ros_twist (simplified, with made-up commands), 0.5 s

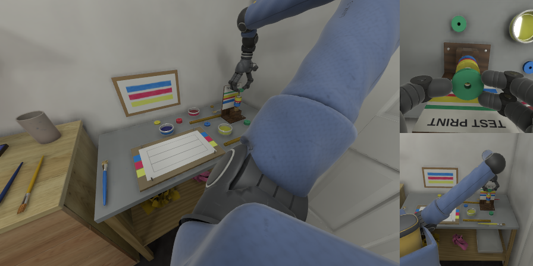R 243 -940 207, 1 1 -100, 56 83 1, 34, tips 0 -30 159, 15 28 160, -15 27 159. Base. Head -63 37. Camera 90 -86 504, 36 -71 -61, -89 -46 0

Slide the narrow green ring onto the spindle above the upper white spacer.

twist: {linear: {x: 0.003, y: -0.001, z: -0.012}, angular: {x: 0.00, y: 0.00, z: 0.00}}
gripper: {position: 0.020}
thumb: {thumb_x: 0.000, thumb_y: 0.000, thumb_z: 0.000}
index: {index_x: 0.000, index_y: 0.000, index_z: 0.000}
middle: {middle_x: 0.000, middle_y: 0.000, middle_z: 0.000}
cmd_vel: {linear: {x: 0.000, y: 0.000}, angular: {z: 0.000}}
head: {pan: 0.00, tilt: 0.00}
